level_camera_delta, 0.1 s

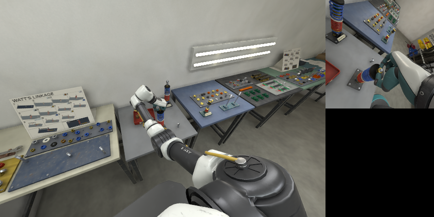R -16 557 571, 0 100 0, 93 0 37, 7, tips 18 31 107, 18 60 109, 7 45 62, -10 43 56, -22 42 51. Base. Head -32 43. Camera 806, 0 68 73, 100 0 0

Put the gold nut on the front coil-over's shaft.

R499501499499483500508t499493501i499508498m500500503r500500501l500500502 B500500500 E501500
